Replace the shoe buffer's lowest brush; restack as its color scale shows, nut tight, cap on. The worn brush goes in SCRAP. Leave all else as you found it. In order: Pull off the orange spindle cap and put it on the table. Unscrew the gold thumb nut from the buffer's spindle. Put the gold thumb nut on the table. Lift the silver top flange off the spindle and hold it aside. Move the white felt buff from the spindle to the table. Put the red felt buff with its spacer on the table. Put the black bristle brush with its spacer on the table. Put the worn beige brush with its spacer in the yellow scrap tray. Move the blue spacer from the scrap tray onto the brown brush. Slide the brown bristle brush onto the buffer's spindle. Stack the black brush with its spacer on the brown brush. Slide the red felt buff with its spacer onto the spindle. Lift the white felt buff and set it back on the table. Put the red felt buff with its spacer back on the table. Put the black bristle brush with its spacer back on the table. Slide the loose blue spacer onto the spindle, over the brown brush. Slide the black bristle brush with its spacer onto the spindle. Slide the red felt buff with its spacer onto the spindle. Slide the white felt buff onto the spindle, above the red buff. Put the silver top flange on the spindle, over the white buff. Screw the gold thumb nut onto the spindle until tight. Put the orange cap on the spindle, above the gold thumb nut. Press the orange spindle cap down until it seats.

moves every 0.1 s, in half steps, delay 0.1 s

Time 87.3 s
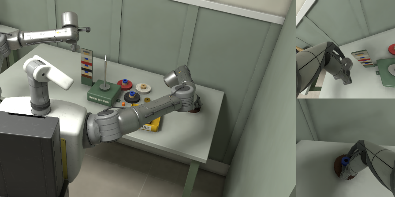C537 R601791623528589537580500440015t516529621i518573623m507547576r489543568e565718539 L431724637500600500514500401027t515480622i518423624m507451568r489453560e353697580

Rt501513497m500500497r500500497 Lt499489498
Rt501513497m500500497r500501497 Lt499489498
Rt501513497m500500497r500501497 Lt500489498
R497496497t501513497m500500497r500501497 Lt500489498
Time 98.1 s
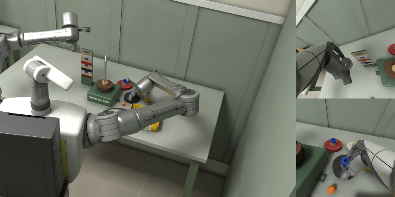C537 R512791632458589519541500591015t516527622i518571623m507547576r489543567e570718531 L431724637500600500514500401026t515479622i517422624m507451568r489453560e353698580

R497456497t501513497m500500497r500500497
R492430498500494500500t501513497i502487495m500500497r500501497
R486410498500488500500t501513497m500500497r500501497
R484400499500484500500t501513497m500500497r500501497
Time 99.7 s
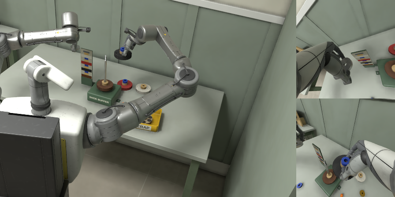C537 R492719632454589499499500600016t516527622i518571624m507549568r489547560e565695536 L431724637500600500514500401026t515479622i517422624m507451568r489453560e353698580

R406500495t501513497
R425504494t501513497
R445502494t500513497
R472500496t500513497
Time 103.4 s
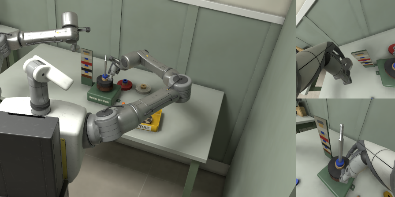C537 R479759631454589499498500600029t514519623i517581624m507548572r489546564e561709543 L431724637500600500514500401026t515479622i517422624m507451568r489453560e353698580

R566516537500516500500m500500506r500498505
R547544558501526498500m500499505r500498504
R531560572502532499500
R526564575502534499500
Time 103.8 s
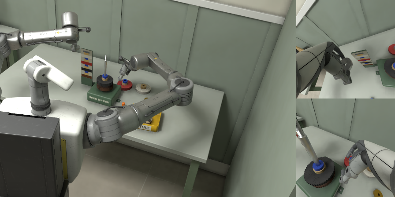C537 R493765641454589505512501599030t514518622i517583624m507547579r489543570e563712541 L431724637500600500514500401026t515479622i517422624m507451568r489453560e353698580

R526564575502534499500
R525562570502532499500
R518550558502526499500
R511534541501520498500
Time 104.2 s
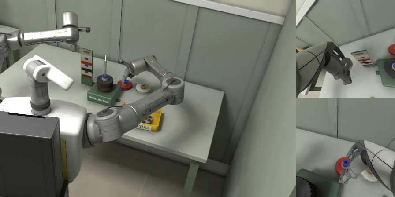C537 R499779658456589516535501594030t514518622i517583624m507547580r489543571e555718550 L431724637500600500514500401026t515479622i517422624m507451568r489453560e353697580

R504516520
R498502506502504499500
hold
hold
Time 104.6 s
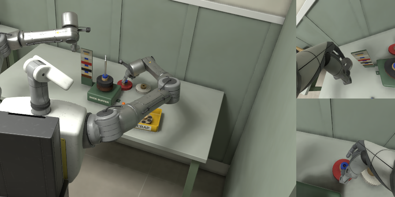C537 R500782662458589519541500591030t514518622i517583624m507547580r489543571e551720553 L431724637500600500514500401026t515479622i517422624m507451568r489453560e353697580

R495514496t500502500i500498500e492504506
R493532494t501505500i500495500
R495536494
R499530498i500496500
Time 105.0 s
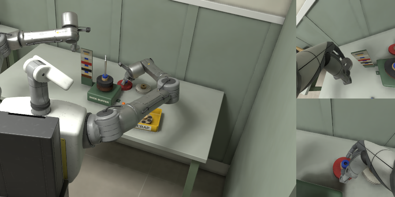C537 R500787662458589519541500591026t515521622i517580624m507547580r489543571e551721554 L431724637500600500514500401026t515479622i517422624m507451568r489453560e353697580

R499518498i501495500
Rt500502500i501495500
Rt501504500i501495500
Rt501504500i500499500
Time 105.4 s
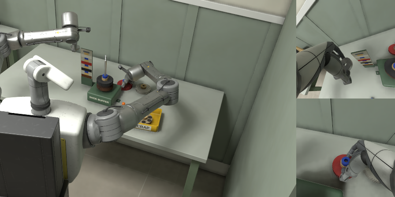C537 R500791662458589519541500591020t515524622i518574624m507547580r489543571e550723554 L431724637500600500514500401026t515479622i517422624m507451568r489453560e353697580

Rt501505500
Rt500502500i500496499
Rt500506499i501490497m500500498r500500498
Rt500511497i502485494m500500496r500500497
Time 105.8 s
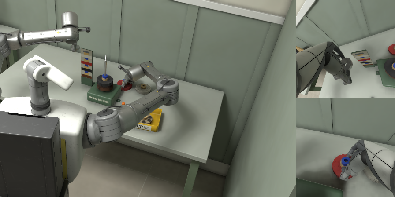C537 R500791662458589519541500591017t516527622i517573624m507547580r489543571e550723554 L431724637500600500514500401026t515479622i517422624m507451568r489453560e353697580

Rt501513496i503485494r500500497
R499494498t501514496i503485494m500500497r500500497
R497476497t501512497i502488496m500500497r500500497
R497454497t500508499i501492498m500500497r500500497
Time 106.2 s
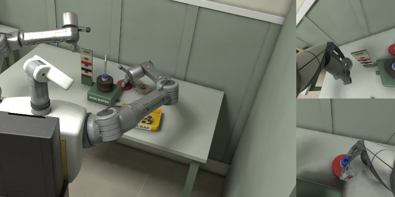C537 R500790662458589519541500591015t516527622i518571623m507547575r489543567e550723554 L431724638500600500514500401026t515479622i517422624m507451568r489453560e353697580

R494428492500494500500t500506499i500494498m500500497r500501497
R489410486500488500500t500507499i501493498m500500497r500501497
R486400485500484500500t500509498i501491497m500500497r500501497
R484398483500482500500t501510497i502490496m500500497
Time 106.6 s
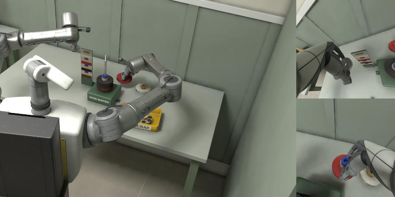C537 R498774660457589517536500593016t516527622i518571624m507547571r489544563e553717552 L431724637500600500514500401026t515479622i517422624m507451568r489453560e353697580

R482398482500480500500t501512497i502488496m500501497r500501498
R484398483498480499500t501513497i502487495
R482398482498480499500t501514496i502486494m500501499r500502499
R482398482500480500500t501514496
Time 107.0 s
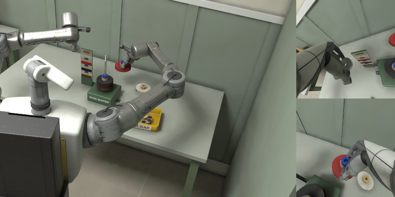C537 R495752657456589510522500598016t516527622i518571624m507548568r489545561e555709550 L431724637500600500514500401026t515479622i517422624m507451568r489453560e353697580

R484400483500480500500t501514496
R482400482500480500500t501514496
R477404479500482500500t501514497
R471408470500482500500t501514497
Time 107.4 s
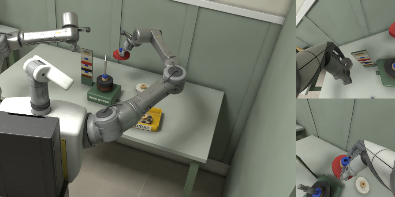C537 R492731653455589504507500600016t516527622i518571624m507548568r489547560e554702550 L431724637500600500514500401026t515479622i517422624m507451568r489453560e353697580

R456430453500486500500t501514497
R444456437500490500500t501514496
R436480429t501514496e509476484
R438498429t501514496
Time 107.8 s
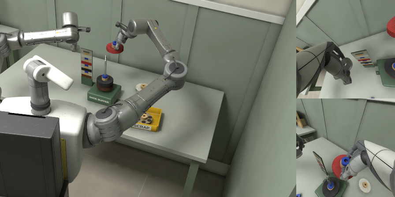C537 R482718642455589500498499600016t516527622i518571624m507548568r489547560e554696548 L431724637500600500514500401026t515479622i517422624m507451568r489453560e353697580

R449504441t501514496
R465504458t500514496
R480502477t500514497
Rt500514497
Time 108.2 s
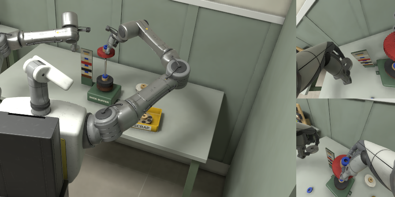C537 R472719631455589500498499600016t516527622i518571624m507548568r489547560e556692545 L431724637500600500514500401026t515479622i517422624m507451568r489453560e353698580

Rt500514497
Rt500514496
Rt500514496
R498500499t500514496
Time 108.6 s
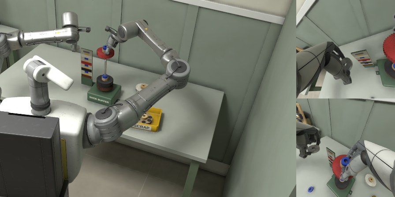C537 R472719631455589499498500600016t516527622i518571624m507548568r489547560e556692545 L431724637500600500514500401026t515479622i517422624m507451568r489453560e353698580

R500504500t500514496
R501512498t500514496
R499524498t500514496 Li502512496
R499538498t500514497
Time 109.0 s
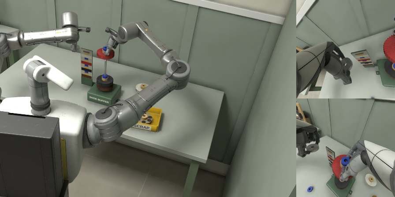C537 R472721631455589499498500600016t516527622i518571624m507548568r489547560e556693545 L431724637500600500514500401026t515479622i517422624m507451568r489453560e353698580

R499552498t500514497
R499564498t500514497
R497574497t500514496
R497576497t500514496
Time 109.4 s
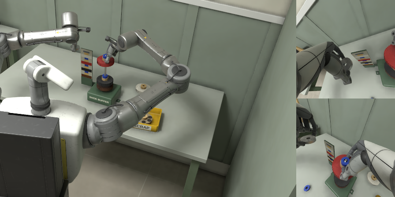C537 R472734631455589499498500600016t516527622i518571623m507548568r489547560e558698545 L431724637500600500514500401026t515480622i517423624m507451568r489453560e353698580

R497572497t500514496
R495556496500500500500t500514496
R497536495t500514496
R497514495t500514497
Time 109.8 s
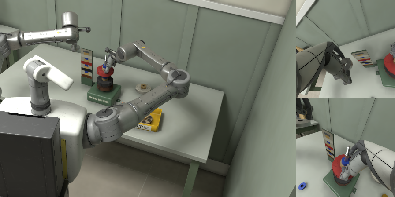C537 R472749631454589499498500600016t516528622i518571623m507548568r489547560e559705545 L431724638500600500514500401026t515480622i517423624m507451568r489453560e353698580

R497502497t500514497
Rt500514497
Rt500514496
Rt500510497i502489496
R497498497t500504499i501496499
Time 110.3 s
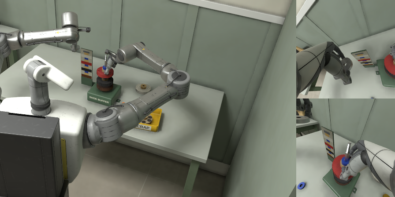C537 R472750631454589499498500600016t516528622i518571624m507548568r489547560e559706545 L431724637500600500514500401026t515480622i517423624m507451568r489453560e353698580

Rt500499500i500501500
R497498497
Rt500499500
Rt500499500i500500499
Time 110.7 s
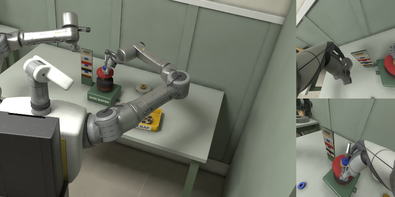C537 R472750631454589499498500600018t516526622i518573624m507548568r489547560e559706545 L431724637500600500514500401026t515480622i517423624m507451568r489453560e353698580

R501496498t500497500i500502499
R515490498t499493500i499508499m500499504r500499503
R536484498t499492501i499510500m500499507r500499506e513494485
R563482500500502500500t499495501i499507501m500498508r500499506
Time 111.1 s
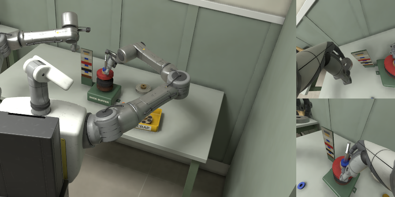C537 R473750631454589499498500600022t515523622i517576623m507548569r489546561e559706545 L431724637500600500514500401026t515480622i517423624m507451568r489453560e353698580

R582486506500504500500t500499500m500500507r500499506
R585510517500512500500m500500505r500498505
R579538530500522500500
R571552536500526500500m500500502r500499502
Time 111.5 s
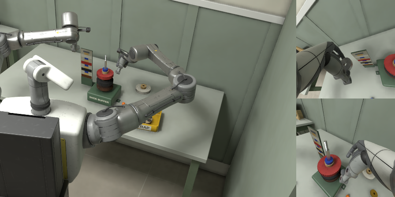C537 R490749633454589501503500600030t514519622i516583624m507547578r489544569e565706538 L431724637500600500514500401026t515480622i517423624m507451568r489453560e353697580

R564558538500528500500
R562562537500530500500r500500501
R562562537500530500500
R562560537500530500500
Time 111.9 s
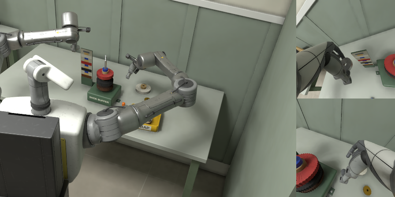C537 R505762642455589510523501597029t515519622i516583624m507547580r489543571e566710537 L431724637500600500514500401026t515480622i517423624m507451568r489453560e353697580

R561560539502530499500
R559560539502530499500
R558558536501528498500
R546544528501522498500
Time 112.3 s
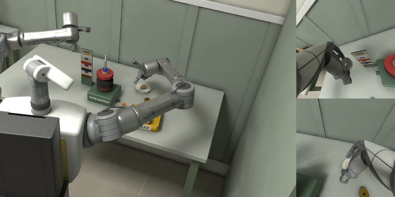C537 R519775651458588520544501590029t515519622i516583624m507547580r489544571e565715539 L431724637500600500514500401026t515480622i517423624m507451568r489453560e353697580

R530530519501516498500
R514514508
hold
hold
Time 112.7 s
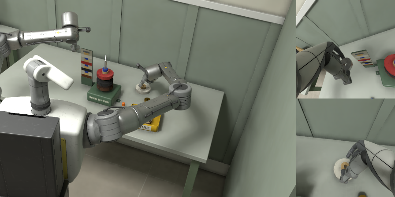C537 R527783656461589524554501584029t515519622i516583624m507547580r489544571e563719542 L431724637500600500514500401026t515480622i517423624m507451568r489453560e353697580

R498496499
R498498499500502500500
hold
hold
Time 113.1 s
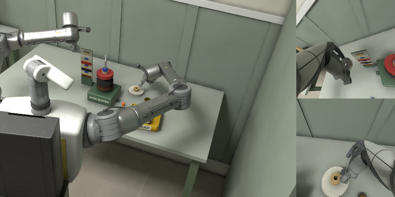C537 R527783656461589525555501584029t515519622i516583624m507547580r489544571e562719542 L431724637500600500514500401026t515480622i517423624m507451568r489453560e353697580

R488496490e497492503 Le504504501
R477494480
R463492470502500499500
R457494464
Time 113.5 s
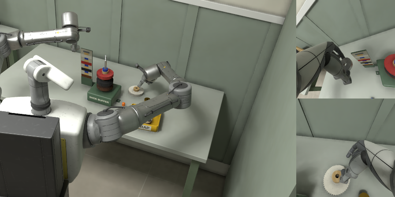C537 R525783655461589525555501584029t515519622i516583624m507547580r489544571e563717542 L431724637500600500514500401026t515480622i517423624m507451568r489453560e353698580

R464496468
R471496477
hold
R493496496
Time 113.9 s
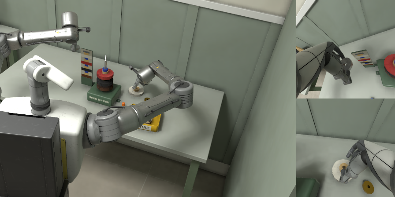C537 R518783649461589526555500583029t515519622i516583624m507547580r489544571e564715540 L431724637500600500514500401026t515480622i517423624m507451568r489453560e353698580

hold
hold
R498516499t500501500i500498499
R500532500t501504500i501495499
